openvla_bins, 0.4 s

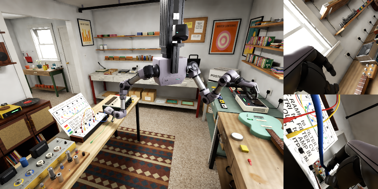R -417 203 1546, -54 25 80, -68 -69 -24, 0, tips 12 37 124, 21 55 126, 5 45 64, -12 42 56, -28 40 52. L 804 20 988, 35 94 0, -46 17 87, 7, tips 15 -31 124, 22 -62 125, 5 -43 74, -11 -40 66, -27 -37 59. Base. Camera 1678, -3 -92 -38

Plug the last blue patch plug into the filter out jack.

134 141 98 128 118 124 0 128 128 128 128 128 128 128 128 128 128 128 128 128 128 128 128 128 128 128 128 128 18 128 128 128 128 128 128 128 128 128 128 128 128 128 128 128 126 124 117
